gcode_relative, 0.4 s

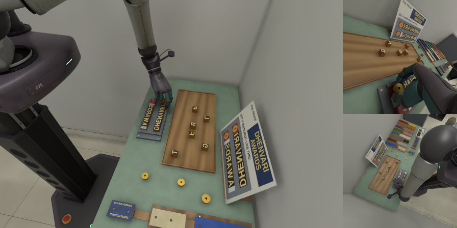R 388 296 51, 0 0 -100, 69 -73 0, 32, tips 15 23 124, 23 70 126, 6 70 125, -10 40 62, -22 39 56. Base. Camera 546 -294 610, -14 67 -73, 98 22 1

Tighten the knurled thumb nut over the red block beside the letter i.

G91 G1 X1.2 Y0.6 Z0.9 A0.2 B0.0 C44.4 S31.7
M100 (ring) 0.1 -0.2 2.5
M100 (little) 0.7 -0.1 1.6
